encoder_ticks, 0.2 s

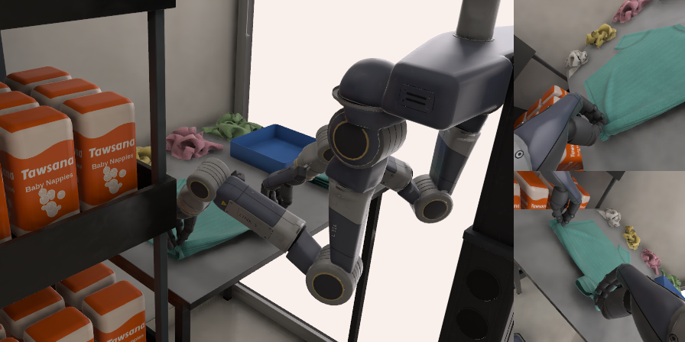R joints -19 15 -33 104 -12 -86 33, 391 65 861, 0 -1 -100, 95 31 -1, 0, tips 15 47 120, 18 59 125, 4 54 123, -12 52 122, -28 54 109. L joints 6 9 16 105 12 -79 -23, 468 292 840, -1 0 -100, -100 4 1, 0, tips 14 -51 120, 23 -53 125, 4 -57 126, -12 -49 122, -28 -51 109. Torso joints 593. Base. Camera -401 978 1560, 62 -65 -44, -71 -71 6
1831,2220,1669,3228,1906,1070,2426,0,15,47,120,18,59,125,4,54,123,-12,52,122,-28,54,109,2113,2147,2231,3238,2188,1147,1785,0,14,-51,120,23,-53,125,4,-57,126,-12,-49,122,-28,-51,109,593,0,0,2048

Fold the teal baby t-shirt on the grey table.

1830,2225,1670,3232,1909,1061,2424,0,20,74,104,20,36,115,4,48,120,-12,52,122,-28,54,109,2113,2149,2230,3241,2187,1142,1786,0,20,-75,104,19,-34,116,5,-44,119,-12,-49,122,-28,-51,109,593,0,0,2048
